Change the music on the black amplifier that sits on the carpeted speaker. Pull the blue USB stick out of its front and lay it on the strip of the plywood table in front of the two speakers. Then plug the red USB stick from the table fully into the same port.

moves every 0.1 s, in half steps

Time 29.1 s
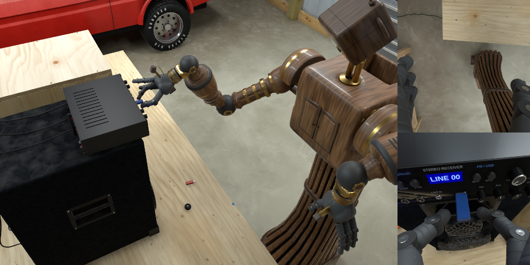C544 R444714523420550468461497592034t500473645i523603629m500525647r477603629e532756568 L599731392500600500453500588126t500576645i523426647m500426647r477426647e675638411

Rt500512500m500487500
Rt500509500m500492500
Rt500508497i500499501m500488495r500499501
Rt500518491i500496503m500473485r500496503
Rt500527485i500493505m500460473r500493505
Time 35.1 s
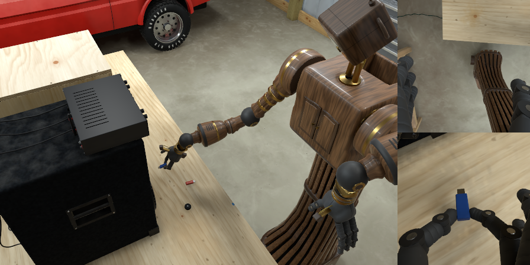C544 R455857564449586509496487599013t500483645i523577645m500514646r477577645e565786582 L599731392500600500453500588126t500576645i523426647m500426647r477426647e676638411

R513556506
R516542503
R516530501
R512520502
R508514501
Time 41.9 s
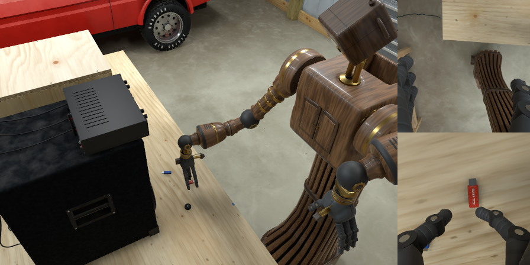C544 R484861551501600497533497405032t500475645i523602629m500524647r477602629e563786578 L599731392500600500453500588126t500576645i523426647m500426647r477426647e675638411

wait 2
R509510493500498500500
R515522486
R517526485
R515524486
R512526492
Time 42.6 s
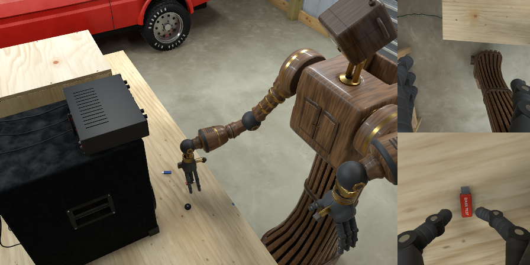C544 R487866548501600497533497406032t500475645i523602629m500524647r477602629e565788576 L599731392500600500453500588126t500576645i523426647m500426647r477426647e675638411

R505526497
R500520500
R500512500
R500506500
hold
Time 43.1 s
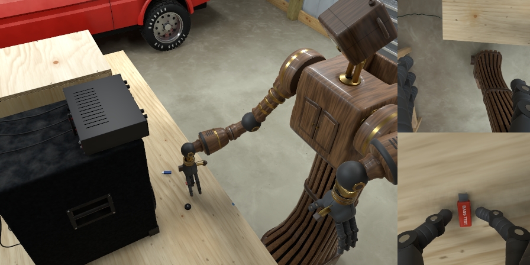C544 R487870547501600497533497406031t500475644i523602629m500524647r477602629e565788574 L599731392500600500453500588126t500576645i523426647m500426647r477426647e675638411

hold
Rt500503501m500496500
Rt500504501m500495500
Rt500504500m500495500
Rt500505500m500495500
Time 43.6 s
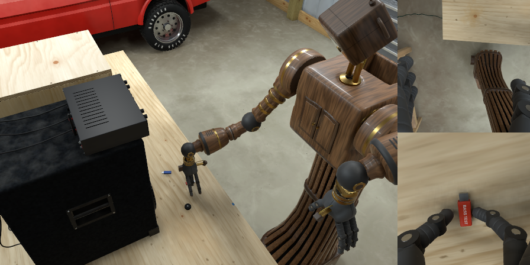C544 R487870547501600498533498406025t500477645i523602629m500519647r477602629e565788574 L600731392500600500453500588126t500576645i523426647m500426647r477426647e675638411

Rt500506500m500495500
Rm500495500
Rt500506500m500495500
Rt500506500m500495500
Rt500502499m500498499
Rt500504498i500498502m500494497r500498502
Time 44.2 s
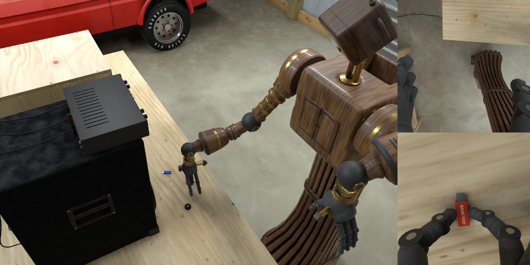C544 R487870547501600498533498406015t500481646i523602629m500514647r477602629e565788574 L600731392500600500453500588126t500576645i523426647m500426647r477426647e675638411

Rt500506497i500494505m500491496r500494505
Rt500506498r500494505
Ri500494505r500494505
Ri500494505r500494505
Ri500493505r500493505
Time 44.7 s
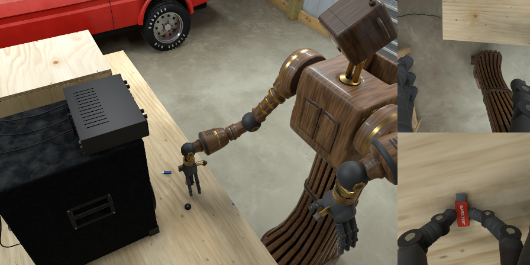C544 R487870547501600498533498406014t500482645i523595635m500513646r477595635e565788574 L599731392500600500453500588126t500576645i523426647m500426647r477426647e675638411

R502500500
R502494500
R502484500i500496502r500497502
R500472500i500496502r500496502
R502466498500504500500i500495503
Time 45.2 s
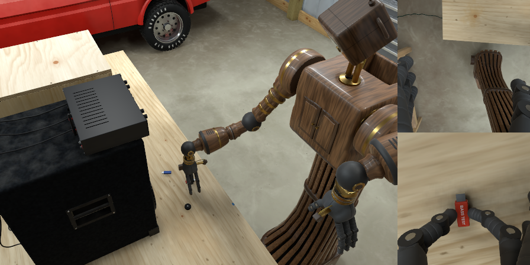C544 R487868547501600497533497406014t500482645i523588640m500513646r477589640e566788575 L599731392500600500453500588126t500576645i523426647m500426647r477426647e675638411

R513470496502528498500i500495502
R521480494505556497500i500496502r500497502
R526490492505570497500
R530494491504576499500
R534496492506576499500
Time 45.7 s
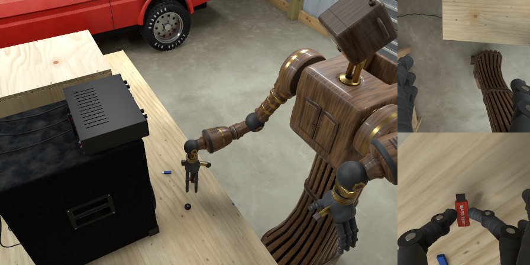C544 R493862546502600500484500401014t500482645i523582643m500513646r477583643e571790577 L599731392500600500453500588126t500576645i523426647m500426647r477426647e675638411

R536494492506576499500
R538494490504576499500
R540494491504576501500
R542494491504576501500r500501499
R542496491502578502500
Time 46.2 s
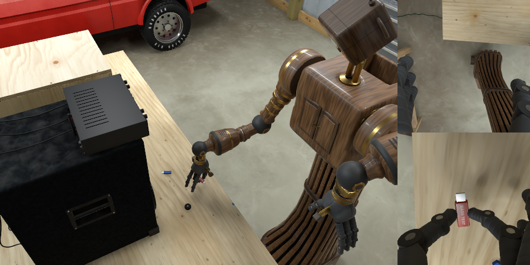C544 R504861543503600503423504437014t500482645i523582643m500513646r477583643e580794577 L599731392500600500453500588126t500576645i523426647m500426647r477426647e675638411

R542496493502578502500
R544498493502576502500r500499500
R542500493500576502500
R541500495500576502500
R539500495502576502500
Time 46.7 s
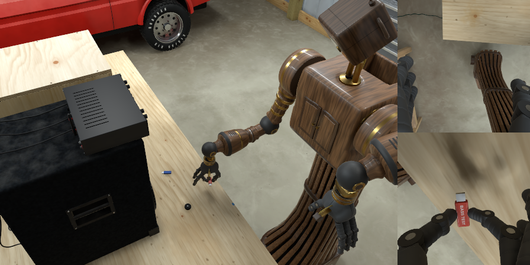C544 R515860541502600502400502505014t500482645i523582643m500513646r477582643e590797579 L599731392500600500453500588126t500576645i523426647m500426647r477426647e675638411

R540500493501576504500
R538500492501576504500
R538498494501576504500
R536500494499576504500
R533504496500572502500
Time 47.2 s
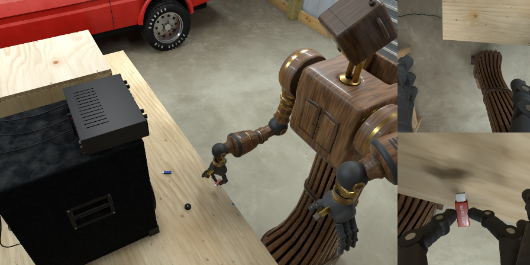C544 R525860539499600502428498570014t500482645i523582643m500513646r477582643e601798578 L599731392500600500453500588126t500576645i523426647m500426647r477426647e675638411

R525516498500556502500
R517526497500538502500
R508520499500520500500
R502506500
hold
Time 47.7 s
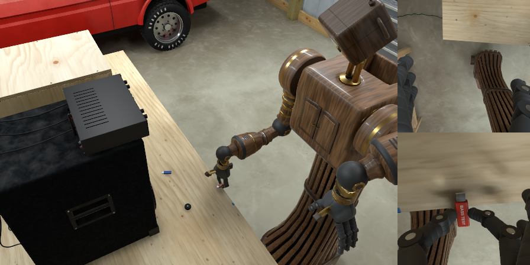C544 R529865539499600502454498589014t500482645i523582643m500513646r477582643e605798578 L599731392500600500453500588126t500576645i523426647m500426647r477426647e675638411

hold
R498514502500498502500
R496526501
R498524502500498500500
R498516500
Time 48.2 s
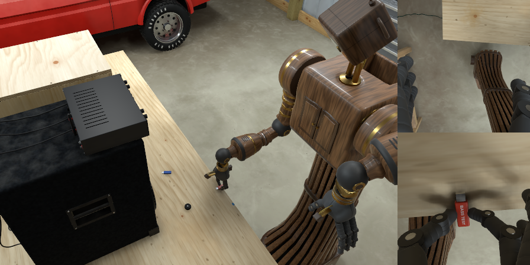C544 R529869539499600502452498588014t500482645i523582643m500513646r477582643e605798577 L599731392500600500453500588126t500576645i523426647m500426647r477426647e676638411

R500512500
R500506500t500504499m500494498
R502502500t500501499m500498499
Rt500499500m500501500
Rt500498500m500502500
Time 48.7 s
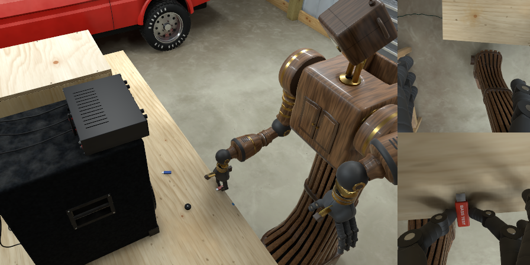C544 R529870539499600502452498588017t500481645i523582643m500515647r477582643e604799577 L599731392500600500453500588126t500576645i523426647m500426647r477426647e675638411

Rt500497500m500503500
Rt500495500m500504500
Rt500493500i500510494m500508500r500510494
Ri500513492m500507500r500513492
Rt500495500i500513491r500513492
Rt500498500i500511492r500510493
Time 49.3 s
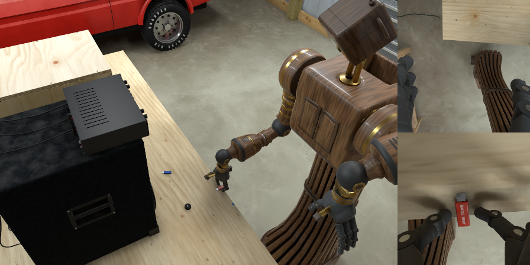C544 R529870539499600502452498588031t500474645i523593636m500523647r477594636e604799577 L599731392500600500453500588126t500576645i523426647m500426647r477426647e675638411

Ri500508494r500508494
hold
Ri500503497r500503497
hold
R500498500r500501499
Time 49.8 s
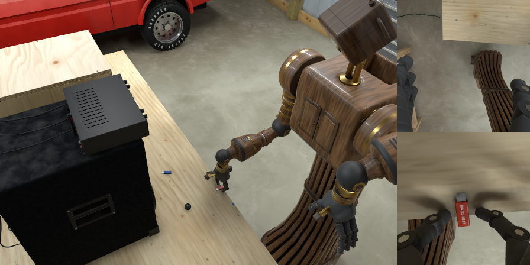C544 R529870539499600502452498588033t500473645i523601630m500523647r477601630e604799577 L599731392500600500453500588126t500576645i523426647m500426647r477426647e675638411

hold
Rt500501500
hold
hold
R506496503494500511500t500501500
R511494506486500524500
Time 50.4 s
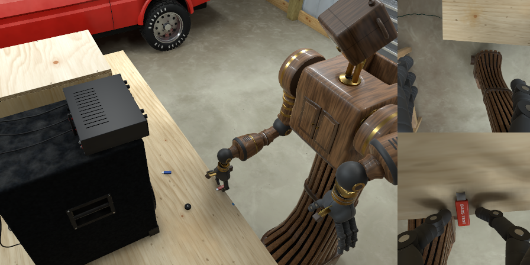C544 R529870539493600499452498588032t500474645i523602629m500523647r477603629e607798578 L599731392500600500453500588126t500576645i523426647m500426647r477426647e675638411

R513496508483498529500
R513498506483498529500
R511500506483500528500
R511502506483500528500
R511504506483500528500
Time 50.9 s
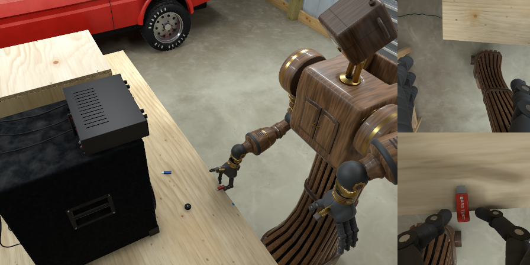C544 R532870540467593483452499588032t500474645i523602629m500523647r477603629e623796589 L599731392500600500453500588126t500576645i523426647m500426647r477426647e675638411

R511504504483500529500
R511506506483500529500
R511506506483498529500
R510508504483498528500
R506508503483500528500
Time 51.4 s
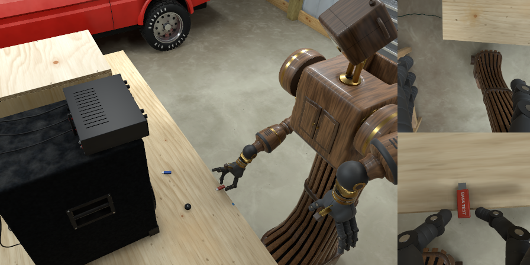C544 R534871541444577470452500587032t500474645i523602629m500523647r477603629e634791596 L600731392500600500453500588126t500576645i523426647m500426647r477426647e675638411

R504510503483500529500
R504510501483500528500
R502504500489500516500
hold
hold
hold
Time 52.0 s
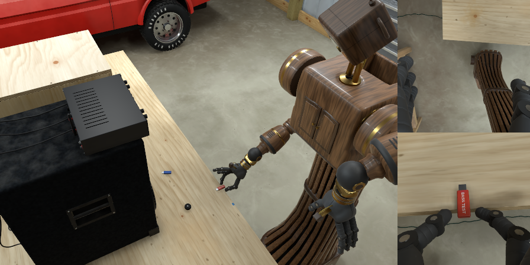C544 R534872541433564463452500588032t500474645i523602629m500523646r477603629e638789597 L599731392500600500453500588126t500576645i523426647m500426647r477426647e675638411

R500500500
hold
R498500500
R494500499t500504500m500496500
Rt500512500m500489500
Rm500489500
Rt500506500m500495500
R496502497t500512495i500499501m500484493r500497502
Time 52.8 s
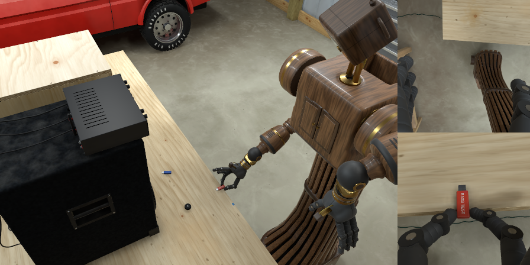C544 R534872541433564463451500587016t500482645i523602629m500515647r477603629e637789597 L600731392500600500453500588126t500576645i523426647m500426647r477426647e675638411

Rt500522490i500497503m500469483r500494505
Rt500529484i500495504m500460473r500494505
Rt500527485i500494505m500461475r500494505
Rt500528485i500494505r500494505
Rt500527486i500494505r500493505
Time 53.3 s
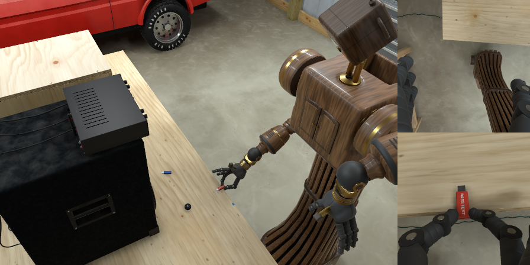C544 R534872541433564463451500587011t500485644i523596634m500513645r477595636e637790597 L600731392500600500453500588126t500576645i523426647m500426647r477426647e675638411

Ri500493504m500461474r500493504
R498498500i500493504r500493504
R498482500i500493504r500493504
R496464499i500494504r500493504
R486448498500500502500i500494503r500493504
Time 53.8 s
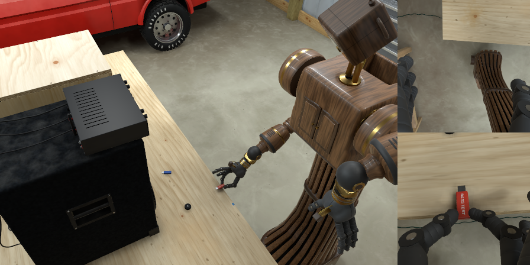C544 R533868541433565463452500587011t500485644i523586641m500513645r477584642e638789598 L599731392500600500453500588126t500576645i523426647m500426647r477426647e675638411

R474436496499500504500i500494503
R465426494i500494503
R459418491500502502500
R453412488499502504500
R453410488
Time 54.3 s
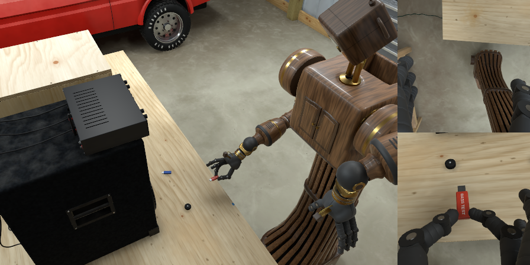C544 R523848539431562463452499588011t500485644i523579644m500513645r477579645e634788603 L599731392500600500453500588126t500576645i523426647m500426647r477426647e675638411

R453410488502502502500
R453410488502504502500
R451410488502504502500
R451410488502504502500
R451410488502504502500
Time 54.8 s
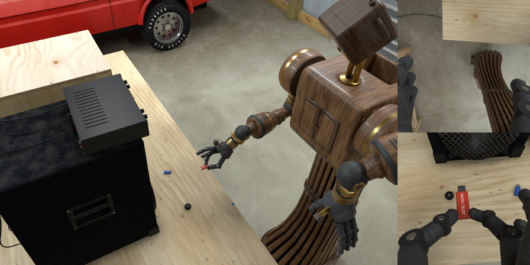C544 R510823536429562466455497589011t500485644i523578645m500513645r477579645e621790606 L599731392500600500453500588126t500576645i523426647m500426647r477426647e676638411

R451412490501504504500
R451412490
R451410490499502506500
R451410490499504506500
R453410490499504506500
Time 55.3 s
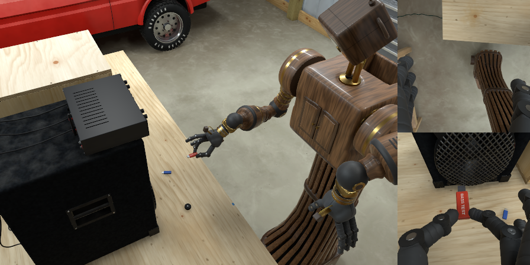C544 R497798533426559468458495591011t500485644i523578645m500513645r477579645e601791605 L599731392500600500453500588126t500576645i523426647m500426647r477426647e676638411

R455408490499504506500
R457408491499504506500
R459408491499504506500
R459408493497504506500
R458406495497504506500
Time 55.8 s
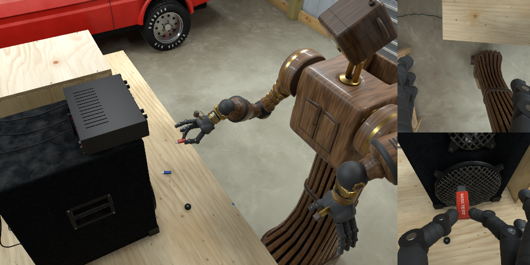C544 R484773530421554470462495592011t500485644i523578645m500513645r477579645e580788600 L599731392500600500453500588126t500576645i523426647m500426647r477426647e676638411

R458406497499504504500
R460406497499504504500
R460406497499504504500
R458406497498504502500
R456408498498504502500
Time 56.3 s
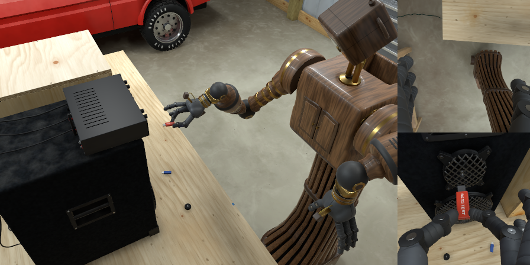C544 R473747530419552473465495594011t500485644i523578645m500513645r477579645e558780590 L599731392500600500453500588126t500576645i523426647m500426647r477426647e676638411

R456408496498504502500
R454408496496502501500
R454412494496502501500
R454418494496502501500
R453430490496500501500
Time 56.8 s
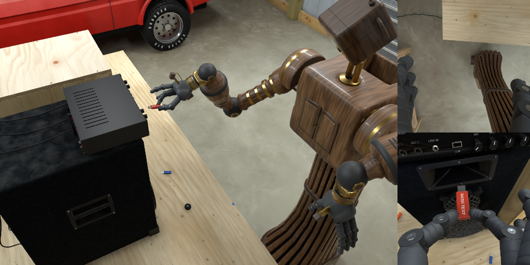C544 R460723529418550473467498595011t500485644i523578645m500513645r477579645e540766577 L599731392500600500453500588126t500576645i523426647m500426647r477426647e676638411

R453448488498500502500
R458472485498500502500
R463490481
R477498490
R494500497
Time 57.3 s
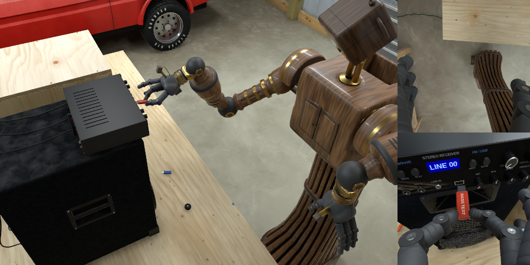C544 R449716525418549472467499594011t500485644i523578645m500513645r477579645e534759568 L599731392500600500453500588126t500576645i523426647m500426647r477426647e676638411

hold
hold
hold
hold
R494500497
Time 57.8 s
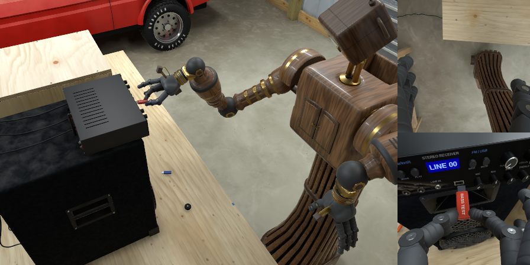C544 R449716525418549472467499594011t500485644i523578645m500513645r477579645e534760568 L599731392500600500453500588126t500576645i523426647m500426647r477426647e675638411

R491500494500502500500
R491498494
R494498497
R496500497
hold
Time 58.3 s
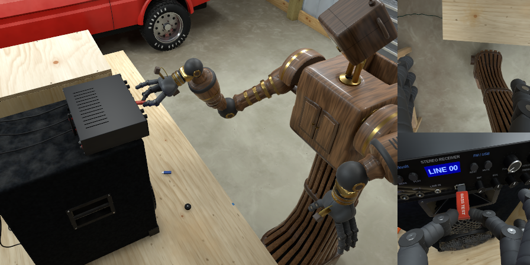C544 R447716524417549473468499595011t500485644i523578645m500513645r477579645e534759566 L599731392500600500453500588126t500576645i523426647m500426647r477426647e675638411

R498502498
R498504498
R499504496
R499502496
R501502496502498498500
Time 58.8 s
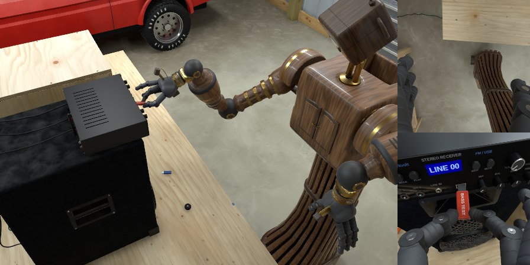C544 R447717523417549472468499595011t500485644i523578645m500513645r477579645e534760566 L599731392500600500453500588126t500576645i523426647m500426647r477426647e675638411

R499500496503496496500
R496496499503496492500
R493490503504492489500
R491488505507488485500
R489486504509488481500
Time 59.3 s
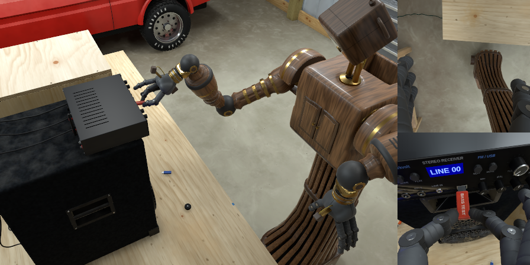C544 R446715523424557470462498593011t500485644i523578645m500513645r477579645e531754565 L600731392500600500453500588126t500576645i523426647m500426647r477426647e675638411

R490492500506492487500
R494498499
hold
hold
R489504496497500504500
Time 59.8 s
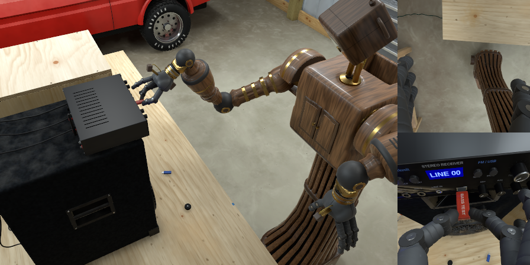C544 R446714524428562469459498591011t500485644i523578645m500513645r477579645e529750565 L600731392500600500453500588126t500576645i523426647m500426647r477426647e676638411

R481506493497498506500
R473504489503498494500
R468504486509500485500
R470508485503500494500
R474516487494500509500
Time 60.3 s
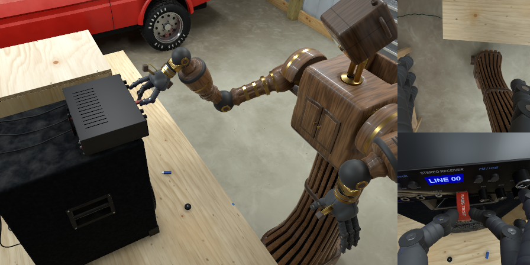C544 R443714523430565469458498591011t500485643i523578645m500514645r477579645e527747562 L601731393500600500453500588126t500576645i523426647m500426647r477426647e675638411

R487512494497500508500
R498504500500500498500
R500502500
hold
hold
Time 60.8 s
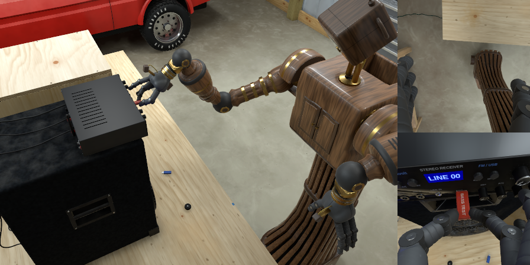C544 R443714523429563468458498591011t500485644i523578645m500513645r477579645e528748564 L599731392500600500453500588126t500576645i523426647m500426647r477426647e675638411

hold
R500500500
hold
hold
hold
R502496500
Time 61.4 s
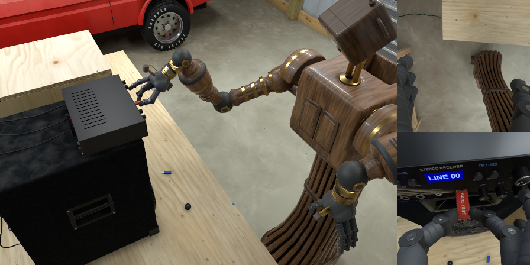C544 R443714522429563468458499591011t500485644i523578645m500513645r477579645e528748564 L599731392500600500453500588126t500576645i523426647m500426647r477426647e676638411

R504494503
hold
hold
hold
R502498500t500521490m500469483
Rt500507497m500488496
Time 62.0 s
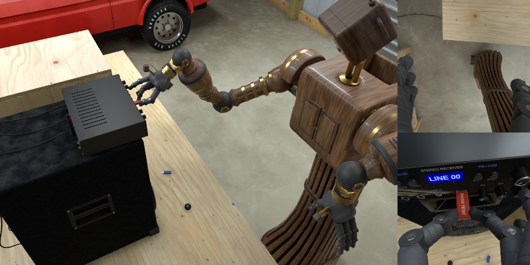C544 R443714522429563468458499591012t500485644i523578645m500514646r477579645e528748563 L599731392500600500453500588126t500576645i523426647m500426647r477426647e675638411

R502500500t500499500m500501500
Rt500498500m500501500
R500500500500500498500t500497500m500502499
Rt500496500m500503499
R506496503t500486500i500511494m500514500r500511494
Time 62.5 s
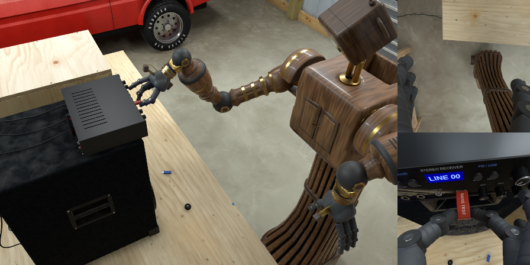C544 R443714522430563468458499591020t500480644i523579644m500518645r477579645e528748563 L599731392500600500453500588126t500576645i523426647m500426647r477426647e675638411

R513492506t500483501i500514492m500518501r500514492
R522482512i500514492m500514501r500514492
R531468518i500511493r500511492
R539454521i500509493r500507494
R541446521i500508494
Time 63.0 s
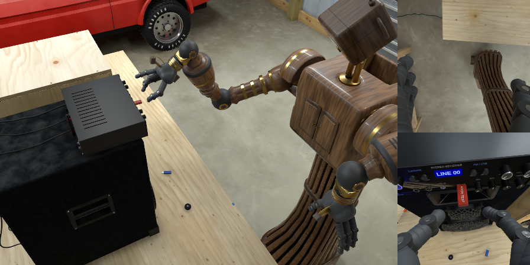C544 R451706527429563468458499591051t500465645i523598633m500534647r477595636e527746566 L599731392500600500453500588126t500576645i523426647m500426647r477426647e675638411

R534450516i500506495r500504497
R524460512
R513478506r500505496
R504492503r500504496
Rr500504496
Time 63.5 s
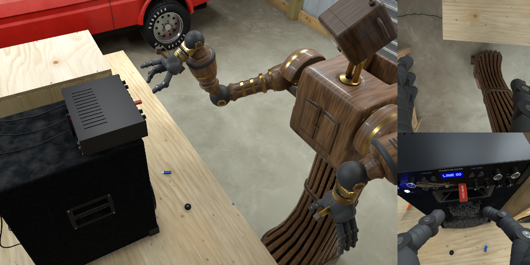C544 R455699529430563468458499591052t500464645i523602629m500534647r477599633e525741566 L599731392500600500453500588126t500576645i523426647m500426647r477426647e675638411

Rr500504496
Rr500502498
hold
hold
Rr500505495
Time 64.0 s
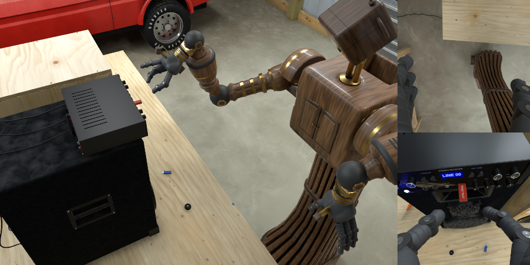C544 R455699529430563468458499591052t500464645i523602629m500534647r477597634e524741566 L599731392500600500453500588126t500576645i523426647m500426647r477426647e675638411

hold
hold
hold
hold
hold
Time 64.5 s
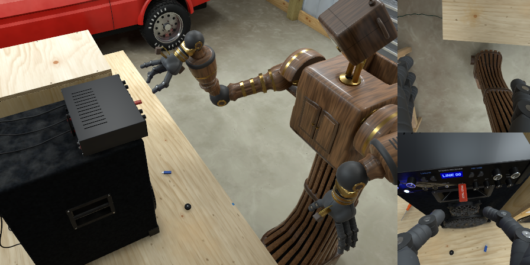C544 R455699529430563468458499591052t500464645i523602629m500534647r477598633e525741566 L599731392500600500453500588126t500576645i523426647m500426647r477426647e675638411

done
